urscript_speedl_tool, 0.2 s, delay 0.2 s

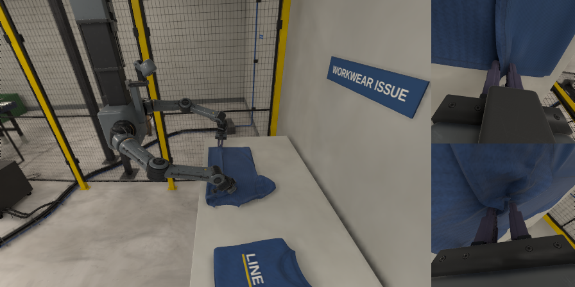R 66 873 983, 29 71 65, -53 -45 72, 24. L -2 885 1515, -11 99 0, -99 -11 1, 16. Base. Camera 1713, -2 49 87, 100 5 0

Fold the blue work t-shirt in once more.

speedl(in_tool([0.001, -0.007, -0.032, 0.00, 0.00, 0.00]), a=5) # right
rq_move(191) # right
speedl(in_tool([-0.004, -0.027, -0.003, 0.10, 0.00, 0.00]), a=5) # left
rq_move(212) # left
set_base([0.000, 0.000, 0.00])
